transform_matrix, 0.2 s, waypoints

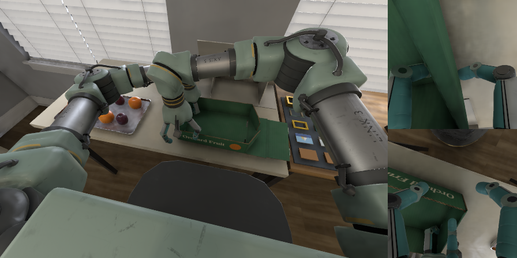R 379 119 94, -1 -8 -100, 22 97 -8, 87, tips 0 -52 147, 44 26 147, -45 26 147. L 576 125 16, 11 -5 -99, -19 98 -7, 20, tips 0 18 129, 16 -7 129, -17 -7 129. Base. Head 12 54. Camera 98 17 524, 57 12 -81, 20 -98 0
right matrix: -0.976 0.215 -0.010 0.379 0.215 0.973 -0.083 0.119 -0.008 -0.083 -0.996 0.094; gripper: 0.087; thumb: 0.000 -0.052 0.147; index: 0.044 0.026 0.147; middle: -0.045 0.026 0.147
left matrix: -0.976 -0.190 0.106 0.576 -0.196 0.979 -0.054 0.125 -0.094 -0.074 -0.993 0.016; gripper: 0.020; thumb: 0.000 0.018 0.129; index: 0.016 -0.007 0.129; middle: -0.017 -0.007 0.129
base: 0.000 0.000 0.000
head: 0.205 0.938

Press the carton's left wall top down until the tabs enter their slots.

right matrix: -0.986 0.169 -0.006 0.382 0.169 0.982 -0.085 0.113 -0.008 -0.084 -0.996 0.109; gripper: 0.088; index: 0.045 0.026 0.147
left matrix: -0.971 -0.225 0.079 0.575 -0.226 0.974 -0.004 0.124 -0.075 -0.022 -0.997 0.011; gripper: 0.005; thumb: 0.000 0.008 0.123; index: 0.004 0.003 0.119; middle: -0.012 -0.004 0.127
head: 0.204 0.938
